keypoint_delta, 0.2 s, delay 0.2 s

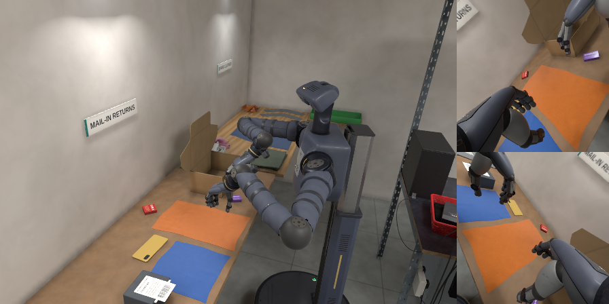R 78 746 1341, 0 100 0, -99 0 -14, 85, tips 15 -1 125, 21 97 126, 4 101 125, -12 100 122, -28 100 105. L -6 746 1127, 0 100 0, 74 0 -67, 48, tips 15 -16 124, 21 -78 125, 4 -80 125, -12 -80 122, -28 -82 109. Base. Camera 1742, 1 41 91, 100 -3 0

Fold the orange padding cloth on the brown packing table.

R506548489486500497513500501t500506499i500492499m500490500r500492500l501493503 L511548498496500503504501497t500500500i500501500m500502500r500502500l500501500
